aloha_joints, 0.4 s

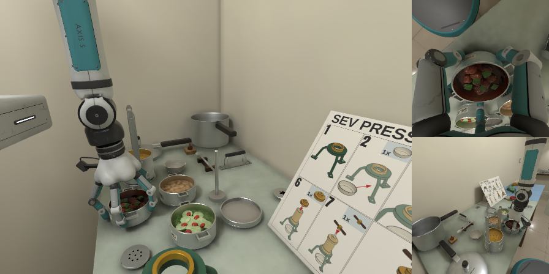R joints -36 36 143 18 -6 -3, 322 183 30, 11 4 -99, 93 35 12, 102, tips 0 -58 147, 56 -18 147, 35 48 147, -35 48 147, -56 -18 147. Torso joints 774. Base. Camera 505 -295 373, 3 94 -33, 100 -4 -2
[-0.633, 0.632, 2.487, 0.322, -0.103, -0.051, 0.64, 0.000, -0.058, 0.147, 0.056, -0.018, 0.147, 0.035, 0.048, 0.147, -0.035, 0.048, 0.147, -0.056, -0.018, 0.147, 0.774, 0.000, 0.000, 0.000]

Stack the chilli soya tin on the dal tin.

[-0.633, 0.632, 2.487, 0.322, -0.102, -0.051, 0.52, 0.000, -0.039, 0.143, 0.027, -0.009, 0.141, 0.017, 0.023, 0.141, -0.018, 0.024, 0.141, -0.027, -0.009, 0.141, 0.774, 0.000, 0.000, 0.000]
